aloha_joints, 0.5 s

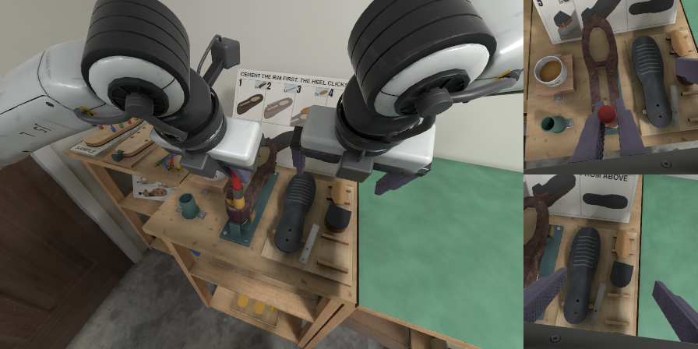R joints 118 38 -92 130 -90 102 115, 405 -174 1028, 45 -23 -87, -44 -90 0, 128. L joints 90 22 -68 119 -108 99 67, 439 7 1020, 46 -20 -87, -41 -91 0, 16. Torso joints 309. Base. Head -6 43. Camera 152 -8 1284, 73 -7 -68, -10 -100 0
[1.566, 0.386, -1.180, 2.076, -1.892, 1.735, 1.164, 0.13, 2.059, 0.662, -1.603, 2.264, -1.572, 1.773, 2.007, 1.00, 0.309, 0.000, 0.000, 0.000, -0.099, 0.750]

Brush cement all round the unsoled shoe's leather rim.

[1.570, 0.320, -1.207, 1.950, -1.929, 1.697, 1.110, 0.00, 2.059, 0.663, -1.603, 2.264, -1.572, 1.773, 2.006, 1.00, 0.309, 0.000, 0.000, 0.000, -0.098, 0.750]
